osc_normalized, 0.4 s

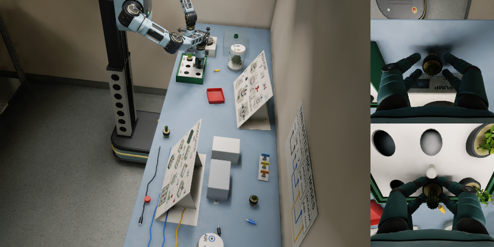R 441 37 60, 0 0 -100, 0 100 0, 18, tips 19 -16 130, 19 18 130, -19 19 130, -19 -17 131. L 339 292 45, 0 0 -100, 0 100 0, 42, tips 18 29 131, 19 -29 131, -19 -29 131, -19 29 131. Base. Camera 599 -1849 1425, -9 69 -71, 99 15 2

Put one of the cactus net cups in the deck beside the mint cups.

[0.003, -0.003, -0.010, 0.000, 0.000, 0.000, 0.94, 0.002, -0.041, 0.019, 0.000, 0.064, 0.026, 0.000, 0.063, 0.026, 0.000, -0.068, 0.027, 0.001, -0.001, -0.006, 0.000, 0.000, 0.000, 0.43, 0.000, -0.039, 0.000, 0.000, 0.031, 0.000, 0.000, 0.033, 0.000, 0.000, -0.033, 0.000, 0.000, 0.000, 0.000]
